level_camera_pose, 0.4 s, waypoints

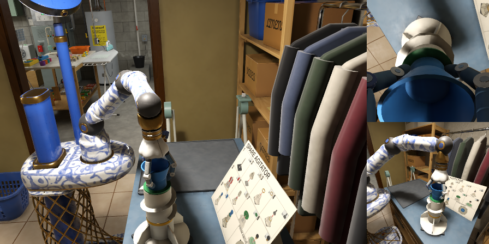R -108 540 809, 2 100 -1, 63 -2 -78, 54, tips 0 -36 145, 29 18 145, -30 20 146. Base. Camera 803, -2 39 92, 100 4 0
R473635452502600499563498422054t500500500i500500500m500500500 B500500500

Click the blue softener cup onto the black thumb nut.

R473635452502600499563498422058t500497500i501501501m498501500
